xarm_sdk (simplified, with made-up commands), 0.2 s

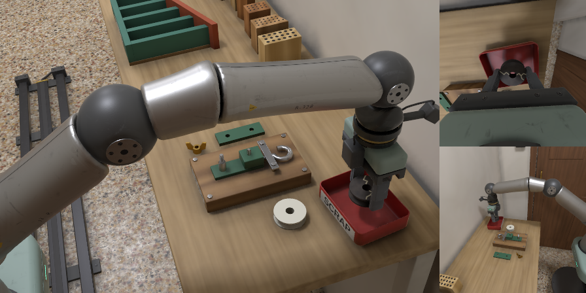R 714 -43 899, 0 0 -100, 0 -100 0, 55. Camera 360 -542 1552, 16 72 -68, 95 -29 -8
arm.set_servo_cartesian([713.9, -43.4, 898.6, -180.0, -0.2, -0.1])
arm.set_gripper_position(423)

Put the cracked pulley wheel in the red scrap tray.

arm.set_servo_cartesian([711.9, -40.1, 896.6, -180.0, -0.2, -0.1])
arm.set_gripper_position(347)
